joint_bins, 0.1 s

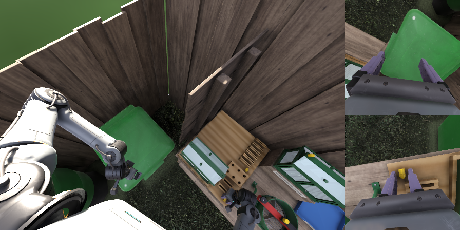R joints -12 3 21 74 -28 -78 23, 236 -349 29, -25 8 -96, 30 95 0, 32. L joints 51 57 -120 136 -49 -58 152, 110 230 235, 0 0 -100, 0 100 0, 94. Torso joints 760. Base. Camera 211 28 1020, 35 19 -92, 48 -88 0

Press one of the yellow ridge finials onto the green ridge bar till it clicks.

128 128 128 128 128 128 128 0 128 128 128 128 128 128 128 255 128 128 128 128
